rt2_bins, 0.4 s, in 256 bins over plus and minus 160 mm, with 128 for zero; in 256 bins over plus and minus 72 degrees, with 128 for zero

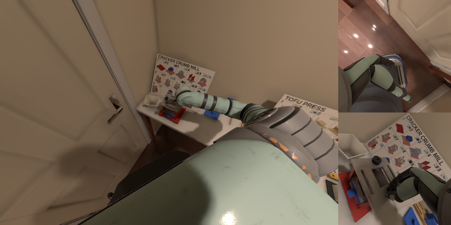R 405 -296 994, 0 2 -100, 84 -55 -1, 16, tips 14 23 104, 18 52 106, 3 53 105. L 160 205 618, 53 -68 -51, 27 -43 86, 81, tips 13 10 103, 18 -89 104, 3 -90 105. Base. Head -29 57. Camera 53 -34 1562, 47 -26 -84, -48 -88 0

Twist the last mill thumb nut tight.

0 128 128 129 128 128 119 249 128 128 128 128 128 128 128 128 128 128 128 128 128 128 128 0 128 128 128 128 128 128 128 128 128 128 128 128 128 128
